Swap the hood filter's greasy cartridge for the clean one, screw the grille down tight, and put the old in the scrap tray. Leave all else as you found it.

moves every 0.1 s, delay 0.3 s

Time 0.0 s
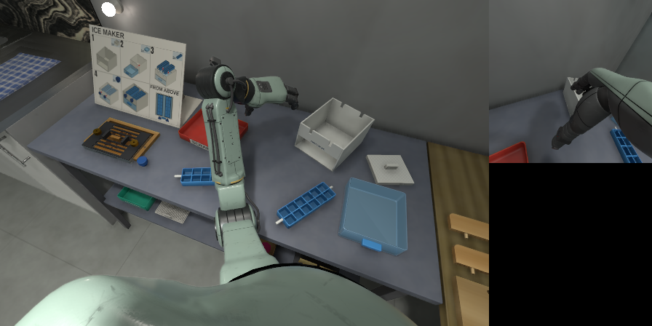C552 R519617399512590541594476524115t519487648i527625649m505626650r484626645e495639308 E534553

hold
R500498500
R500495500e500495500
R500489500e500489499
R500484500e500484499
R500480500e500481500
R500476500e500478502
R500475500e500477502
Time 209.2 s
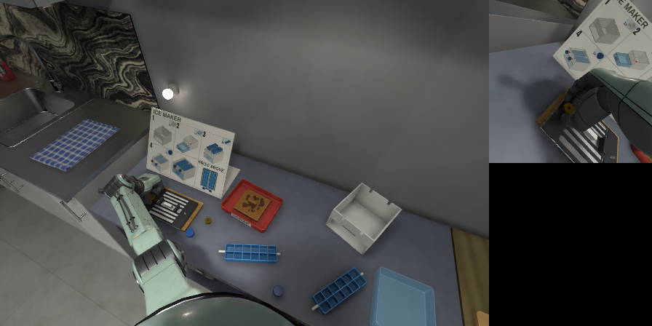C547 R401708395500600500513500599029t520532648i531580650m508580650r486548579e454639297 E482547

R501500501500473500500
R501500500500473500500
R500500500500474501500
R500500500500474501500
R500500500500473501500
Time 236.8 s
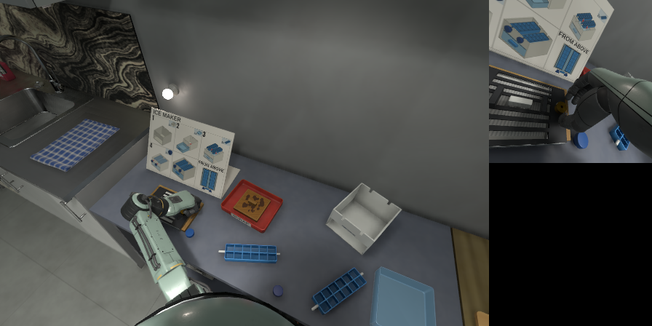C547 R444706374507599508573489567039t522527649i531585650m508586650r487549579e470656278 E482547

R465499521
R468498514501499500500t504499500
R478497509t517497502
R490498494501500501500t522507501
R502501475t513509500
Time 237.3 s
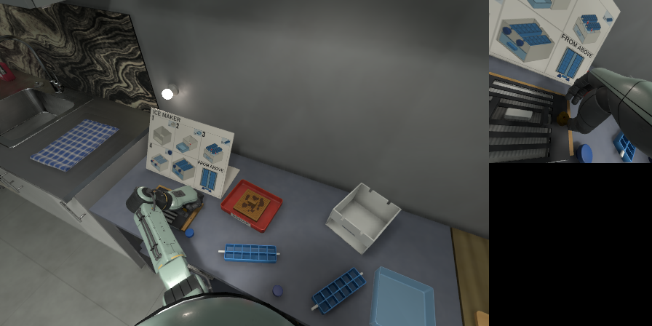C547 R441707382508599506572490568042t501525647i531585650m508586650r487549579e468653283 E482547

R522501473t502503500
R538499485500500500500t497500500
R530499502500499500500t495499500
R508501517
R482502523
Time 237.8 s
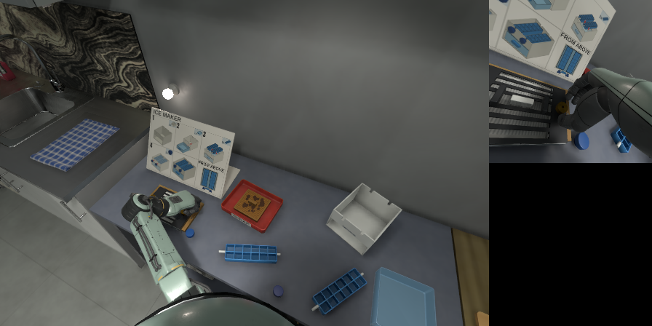C547 R442706375507599508572489569039t525528649i531585650m508586650r487549579e471656277 E482547

R465500522
R469498515500499500500
R478497508t517497502
R489498494t523506502
R501501475t515509500
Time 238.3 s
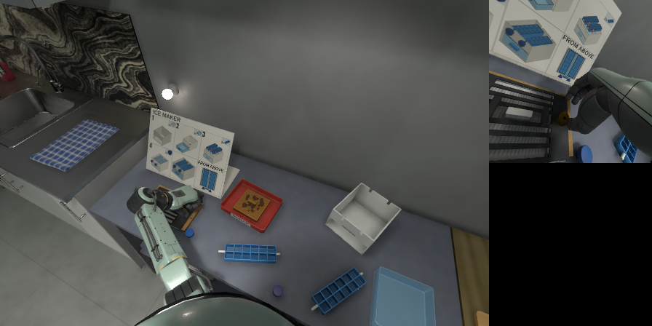C547 R442707382508599506571490570041t500526646i531585650m508586650r487549579e468654283 E482547

R521501473501500500500t503503500
R539499485501499500500t497500500
R530499503
R508501518t496499500
R482501524
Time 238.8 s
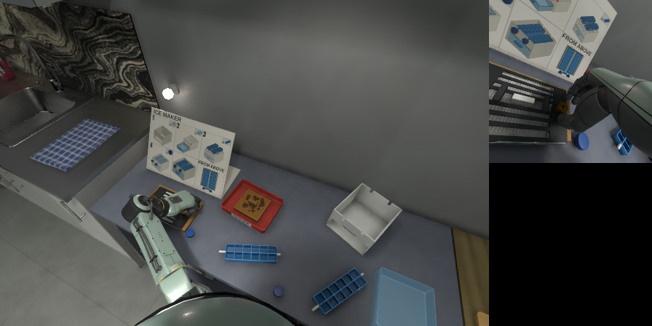C547 R444706374507599508570489570039t524527649i531585650m508586650r487549579e471657277 E482547

R465501521
R468498514500499500500
R478497508t517497502
R487498496502500501500t523506502
R495501479t515509500
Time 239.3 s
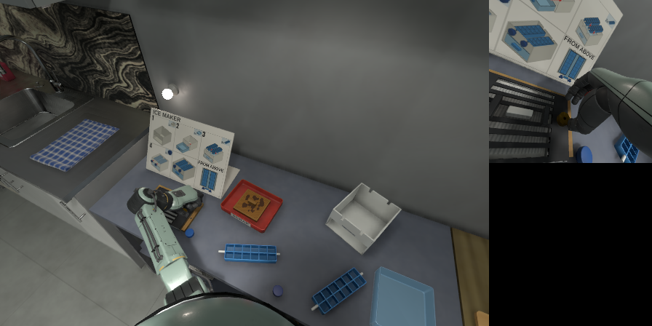C547 R441707382508599506569490571042t500525646i531585650m508586650r487549579e469654282 E482547

R512500474t503503500
R528498479500500500500t497501500
R523500488t494500500
R509501497
hold
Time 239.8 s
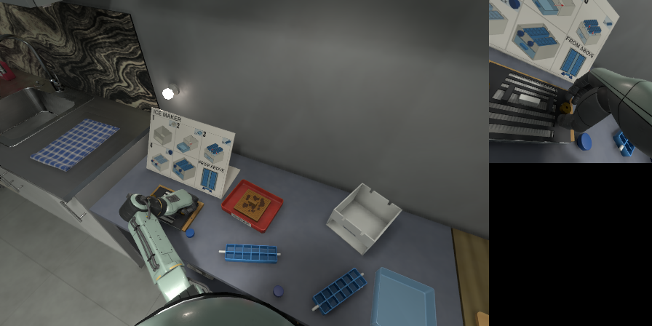C547 R439706376507599508569489572040t525527649i531585650m508586650r487549579e470656277 E482547

hold
R508500511
R512500521500499500500
R492501524
R469501522
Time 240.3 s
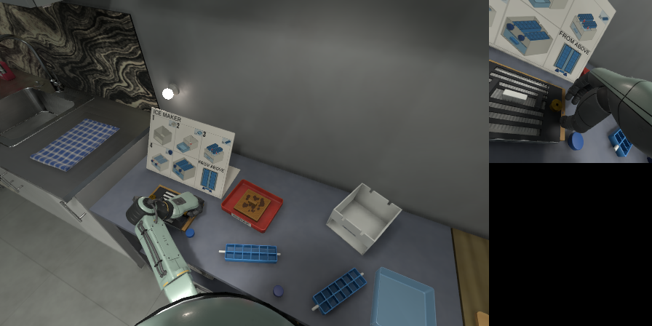C547 R445706373507599508569489572040t520527649i531585650m508586650r487549579e474658274 E482547

R469499515
R478498507t518499502
R490498491t524507502
R503501474t515510499
R524500474500500501500t503503500
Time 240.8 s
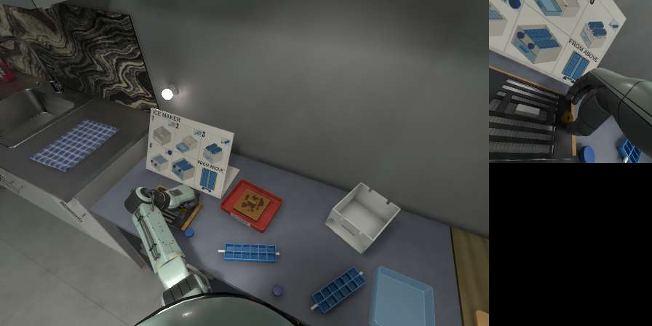C547 R439706383507599507567490573049t506518648i531585650m508586650r487549579e467653284 E482547

R539498487t497500500
R528500504500499500500t494499500
R505502518
R479501523
R464500521
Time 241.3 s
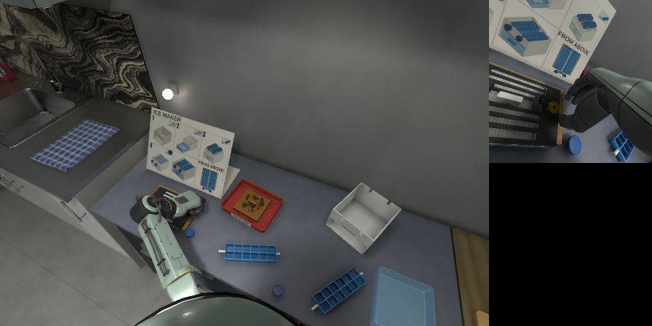C547 R448706375506599508568490573039t522527649i531585650m508586650r487549579e474659275 E482547

R470498514
R479497507t518498503
R489498491t524507502
R502501475t516510500
R524501475500500500500t504503500
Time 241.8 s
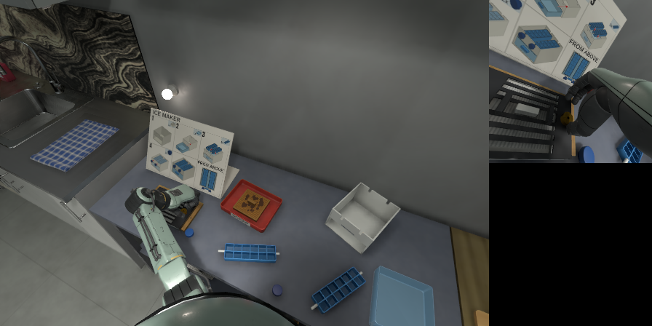C547 R439706383507599507566490574049t506518648i531585650m508586650r487549579e468653284 E482547

R539499487t497500500
R528500504t494499500
R506501518500499500500
R479501523
R464500521t499500500
